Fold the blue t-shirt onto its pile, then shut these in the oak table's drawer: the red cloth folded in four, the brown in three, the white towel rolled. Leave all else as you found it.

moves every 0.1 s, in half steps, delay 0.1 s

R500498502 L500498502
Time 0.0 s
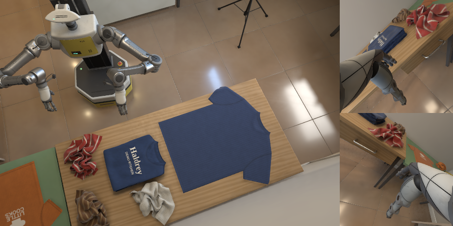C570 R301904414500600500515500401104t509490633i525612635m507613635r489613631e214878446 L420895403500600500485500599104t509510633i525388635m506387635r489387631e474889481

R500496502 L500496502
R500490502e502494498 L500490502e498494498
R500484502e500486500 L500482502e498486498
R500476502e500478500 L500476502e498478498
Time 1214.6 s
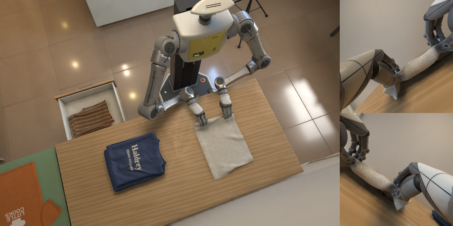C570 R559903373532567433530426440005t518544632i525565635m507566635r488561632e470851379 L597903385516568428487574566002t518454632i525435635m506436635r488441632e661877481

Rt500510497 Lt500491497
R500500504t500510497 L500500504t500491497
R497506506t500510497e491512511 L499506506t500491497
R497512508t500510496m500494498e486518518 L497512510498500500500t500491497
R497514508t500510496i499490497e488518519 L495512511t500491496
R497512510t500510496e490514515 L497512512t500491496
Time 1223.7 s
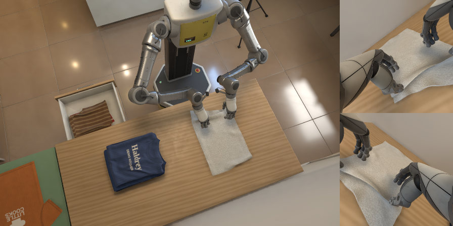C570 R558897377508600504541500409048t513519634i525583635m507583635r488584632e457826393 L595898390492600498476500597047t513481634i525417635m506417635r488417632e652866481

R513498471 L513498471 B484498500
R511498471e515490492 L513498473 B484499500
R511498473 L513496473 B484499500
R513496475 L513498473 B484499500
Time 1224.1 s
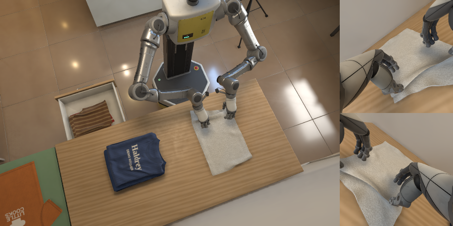C570 R558898377507600504541500409048t513519634i525583635m507583635r488584632e457825398 L596898390492600498476500597047t513481634i525417635m506417635r488417632e649864484

R513496475 L513498475 B485499500
R511498475 L511498477 B486498500
R511498475 L511498477 B486498500
R509498477 L509498477 B486499500
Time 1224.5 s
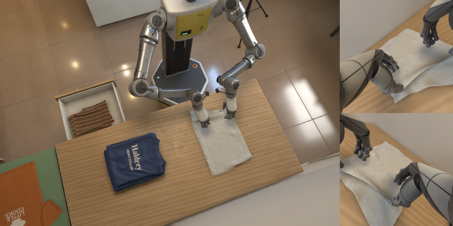C570 R558898377507600504541500409048t513519634i525583635m507583635r488584632e457824403 L596898390492600498476500597047t513481634i525417635m506417635r488417632e646862487

R510496481 L511498479 B487499500
R510496481 L510496481 B489499500
R510498481e515494496 L508498483 B489499500
R508500483e515494496 L508498483 B490499500
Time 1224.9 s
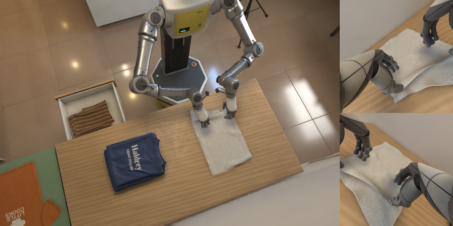C570 R558897377507600504541500409048t513519634i525583635m507583635r488584632e458823408 L596898390492600498476500597047t513481634i525417635m506417635r488417632e642860490

R506498487e510498497 L508498487 B491499500
R506496487e510498497 L505498489 B492500500
R505498489 L505498489 B493500500
R505498491 L505496491 B494499500
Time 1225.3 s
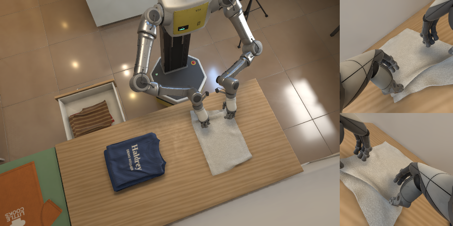C570 R558897378508600504541500409048t513519634i525583635m507583635r488584632e458823410 L595898390492600498476500597047t513481634i525417635m506417635r488417632e641859491

R505498493 L505498493 B495499500
R502498496 L503498494 B496500500
R500498498 L502498496 B497500500
R502498500 B498500500
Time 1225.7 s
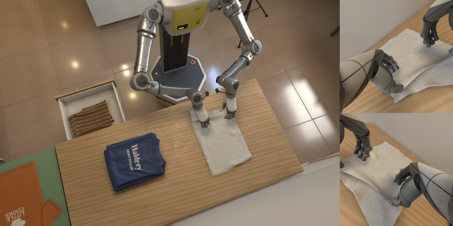C570 R558898378508600503541500409048t513519634i525583635m507583635r488584632e459823412 L596897390492600498476500597047t513481634i525417635m506417635r488417632e640858492

hold
hold
hold
R495498509t501504500i500497500m500496500r500496500 L501502510504500500500t501494500i500503500m500504500r500504500
R492498515t501506500i500498500m500499500 L500504518508500503500t501491500i500507500m500507500r500508500
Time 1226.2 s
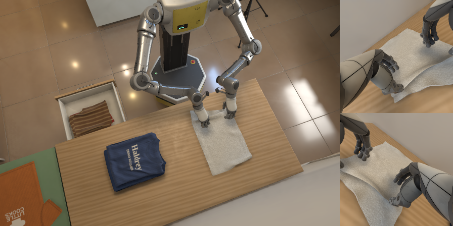C570 R558898378508600503541500409048t513519634i525583635m507583635r488584632e459823413 L596898390492600498476500597047t513481634i525417635m506417635r488417632e640858492

R492498517t501512498i500495499m500497499 L500504520508500503500t502488500i500510500m500510500r500510500
R492498519t500501500i500498500m500498500 L502506520508500503500t502489500i500511500m500511500r500511500
R490498517 L502508520510500503500t501496500i500511500m500510500r500506500
R492498517 L502506518510500503500t501497500i500505500m500505500r500506500
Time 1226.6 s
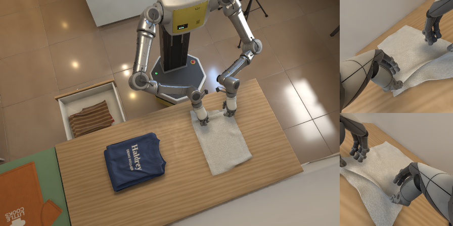C570 R557897381508600503541500409037t515526634i525579635m507579635r488580632e456823414 L596899395489599505476493597023t515468634i525429635m506429636r488429632e641859494

R492500517 L500504518508500503500t500501500i500501500m500501500r500504500
R492500519 L502506520508500503500t501493498i500502499m500501499
R492498519 L502506520510500503500t500499500i500501500m500502500
R492498517 L502506520510500503500t500499500m500501500
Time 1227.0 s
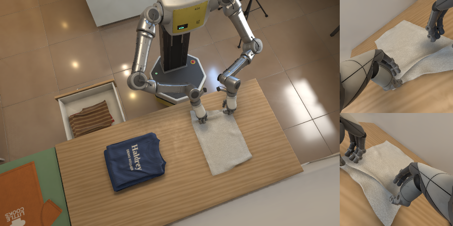C570 R555898384508600503541500409040t514523634i525579635m507579635r488580632e454824414 L596901399487599510476487596018t516467634i525433635m506432635r488433632e642859495

R492498517 L502506520508500503500t500494498i499504499m500502499
R490498517t500502500i500498500m500498500r500497499 L502508518508500503500t500500501i500501500m500501500
R492500515498500498500t500503500m500499500 L501512512t500498500i500501500m500501500
R495500511494500497500t501509498i500496499m500498499r500498500e496502502 L499516508t500494498i500503499m500502499
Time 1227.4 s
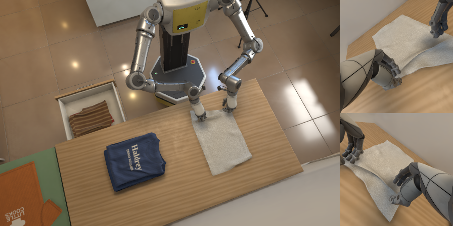C570 R553897388508600503541500409039t514523634i525579635m507578635r488579632e452825415 L596903403485597516476480595010t517462633i524436635m506435635r488434632e643859496

R495500509492500497500t500501500i500499500m500499500e498504502 L497520506t500501500i500499500m500499500
R497500510492500497500e495512505 L500520504
R495502509494500497500t499496501 L500518504
R495500509494500497500t500501500i500499500m500499500r500498500 L497516506
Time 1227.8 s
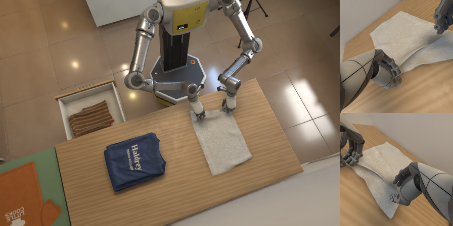C570 R552898390510599498541494409033t515527634i525576635m507577635r488577632e450826416 L596907404485597517476479595011t517462633i524435635m506435635r488434632e642860497

R495500511494500499500i500499500r500497500 L497510512
R496500514494500499500t501509498i500496499m500498499 L494504519
R496500514494500497500t500501500i500498500m500498500 L493502525
R494500513494500497500t500504499i500498500 L491502525
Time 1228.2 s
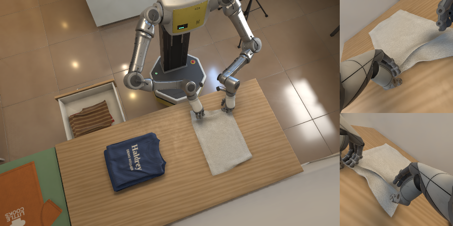C570 R551898391511599494541490409031t515529634i525575635m507576635r488575632e449829417 L595909406485597517476480595013t516464634i524434635m506434635r488434632e642862499

R494500513494500499500t499496501i500501501m500500501 L491502525i501500501m500500501r501500499
R495500511494500499500i500500501m500499500 L491502525
R495500511496500498500 L493502525m501500501
R494500513496500498500t500499500i500499500 L493502525
